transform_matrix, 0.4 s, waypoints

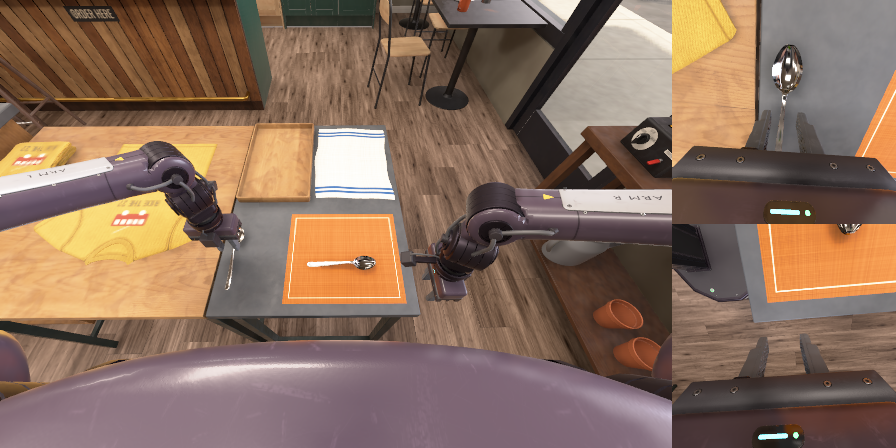R 316 -222 66, 0 0 -100, 100 1 0, 40. L 431 289 54, 0 0 -100, 3 -100 0, 32. Base. Head 0 57. Camera 125 1 643, 54 0 -84, 0 -100 0
right matrix: -0.011 1.000 -0.001 0.316 1.000 0.011 0.002 -0.222 0.002 -0.001 -1.000 0.066; gripper: 0.040
left matrix: 1.000 0.030 0.001 0.431 0.030 -1.000 0.001 0.289 0.001 -0.001 -1.000 0.054; gripper: 0.032
base: 0.000 0.000 0.000
head: 0.000 0.999

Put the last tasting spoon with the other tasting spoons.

right matrix: -0.011 1.000 -0.001 0.316 1.000 0.011 0.004 -0.223 0.004 -0.001 -1.000 0.066
left matrix: 1.000 0.030 0.000 0.431 0.030 -1.000 0.001 0.290 0.000 -0.001 -1.000 0.015
